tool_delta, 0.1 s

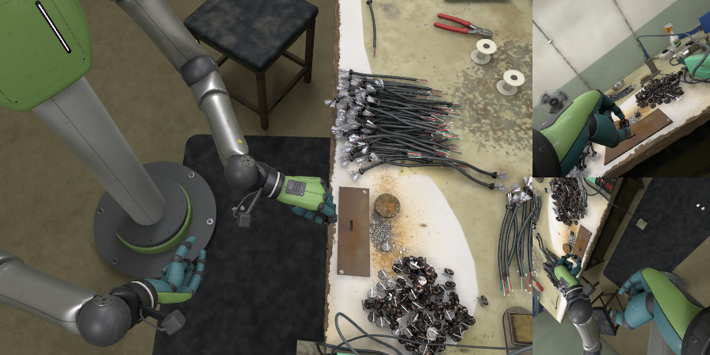R -169 789 236, 31 21 93, 24 92 -29, 20, tips 15 23 124, 15 71 125, 6 44 74, -10 41 66, -21 39 60. L 90 923 341, 48 86 -18, -84 51 17, 8, tips 16 -31 125, 15 -65 125, 7 -44 68, -10 -41 61, -21 -40 55. Camera 1031, -4 90 44, 100 5 0

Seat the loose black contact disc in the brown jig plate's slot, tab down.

R493496497500500500500t500500500i500500500m500500500l500500500 L491492516487505488492t500495499i500505499m500500501r500500500l500500500
